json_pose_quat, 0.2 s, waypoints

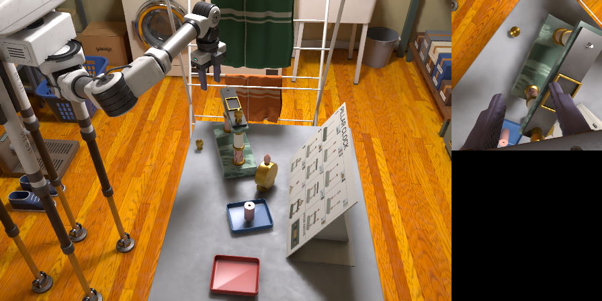R 663 146 307, 1 2 -100, 43 90 2, 50. Camera 1057 -924 1005, -23 72 -66, 96 29 -2
{"arm": {"position": [0.663, 0.146, 0.307], "rotation": [0.002, 0.219, 0.976, 0.008], "gripper": 0.050}}

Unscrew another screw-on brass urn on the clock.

{"arm": {"position": [0.738, 0.106, 0.317], "rotation": [0.002, 0.555, 0.832, 0.008]}}
